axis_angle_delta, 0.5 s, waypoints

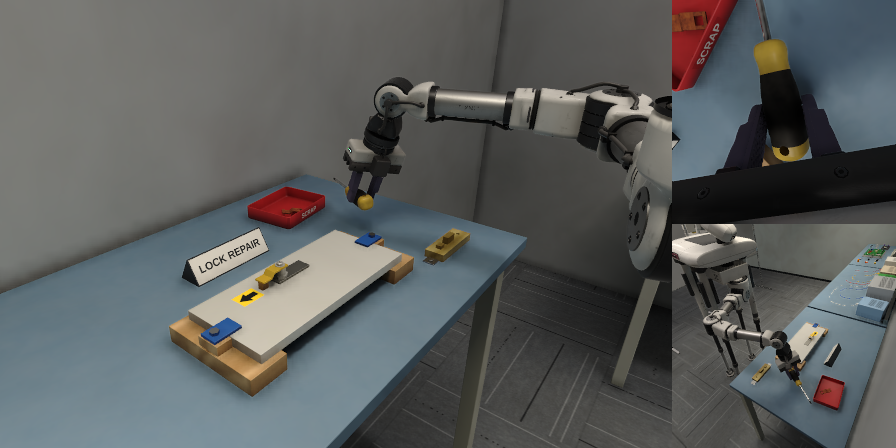R 844 -150 75, 29 8 -95, -35 -92 -18, 33. Base. Camera 163 506 459, 68 -59 -43, -65 -76 1

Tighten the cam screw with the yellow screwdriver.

position: -2.3 7.9 13.7; rotation: 0.71 0.06 -0.70 35.1; gripper: 0.0
base: 0.0 0.0 0.0
